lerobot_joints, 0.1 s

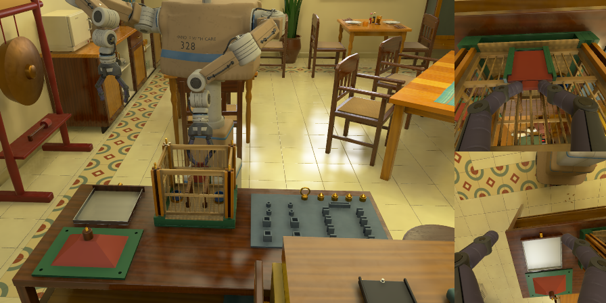R joints 126 41 -128 120 -66 17 73, 344 -303 329, -1 0 -100, 0 100 0, 85, tips 0 -51 146, 0 50 147. L joints 85 -7 -124 77 -60 -22 98, 448 83 144, 40 9 -91, -19 98 1, 19, tips 0 18 145, 0 -17 146. Torso joints 735. Base. Camera 1648 491 854, -86 -22 -47, -24 97 -1
{"right_j1.pos": 125.8, "right_j2.pos": 40.6, "right_j3.pos": -127.9, "right_j4.pos": 119.6, "right_j5.pos": -66.2, "right_j6.pos": 16.8, "right_j7.pos": 73.5, "right_grip.pos": 67, "right_thumb_x.pos": 0.0, "right_thumb_y.pos": -51.3, "right_thumb_z.pos": 146.1, "right_index_x.pos": 0.0, "right_index_y.pos": 50.4, "right_index_z.pos": 146.7, "left_j1.pos": 85.2, "left_j2.pos": -7.0, "left_j3.pos": -124.1, "left_j4.pos": 77.3, "left_j5.pos": -60.1, "left_j6.pos": -21.9, "left_j7.pos": 97.8, "left_grip.pos": 15, "left_thumb_x.pos": 0.0, "left_thumb_y.pos": 18.1, "left_thumb_z.pos": 145.2, "left_index_x.pos": 0.0, "left_index_y.pos": -17.1, "left_index_z.pos": 145.5, "t1.pos": 735.3, "forward.pos": 0.0, "left.pos": 0.0, "turn_left.pos": 0.0}

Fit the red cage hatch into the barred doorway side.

{"right_j1.pos": 125.9, "right_j2.pos": 40.6, "right_j3.pos": -127.9, "right_j4.pos": 119.6, "right_j5.pos": -66.2, "right_j6.pos": 16.8, "right_j7.pos": 73.5, "right_grip.pos": 68, "right_thumb_x.pos": 0.0, "right_thumb_y.pos": -51.4, "right_thumb_z.pos": 146.0, "right_index_x.pos": 0.0, "right_index_y.pos": 50.8, "right_index_z.pos": 146.7, "left_j1.pos": 84.7, "left_j2.pos": -7.0, "left_j3.pos": -124.3, "left_j4.pos": 77.0, "left_j5.pos": -59.7, "left_j6.pos": -22.2, "left_j7.pos": 97.5, "left_grip.pos": 3, "left_thumb_x.pos": 0.0, "left_thumb_y.pos": 6.6, "left_thumb_z.pos": 141.1, "left_index_x.pos": 0.0, "left_index_y.pos": -0.5, "left_index_z.pos": 138.9, "t1.pos": 735.3, "forward.pos": 0.0, "left.pos": 0.0, "turn_left.pos": 0.0}
